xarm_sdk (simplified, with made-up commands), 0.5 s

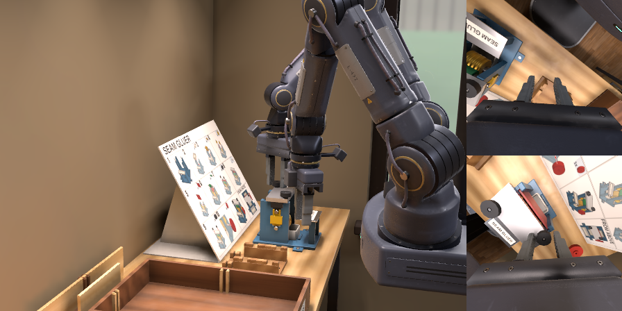R 413 -178 139, 0 0 -100, 87 -49 0, 35. L 314 8 109, 0 0 -100, -50 87 0, 36. Base. Camera 104 1397 552, 26 -94 -21, -96 -27 2
right.set_servo_cartesian([413.1, -178.4, 139.0, -179.7, 0.0, 60.6])
right.set_gripper_position(269)
left.set_servo_cartesian([314.0, 8.3, 108.7, -180.0, 0.2, -150.2])
left.set_gripper_position(276)
base.move(0.0, 0.0, 0.0)

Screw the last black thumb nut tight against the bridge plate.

right.set_servo_cartesian([413.2, -178.8, 138.8, -180.1, -0.2, 115.2])
right.set_gripper_position(0)
base.move(-0.2, -0.1, 0.0)
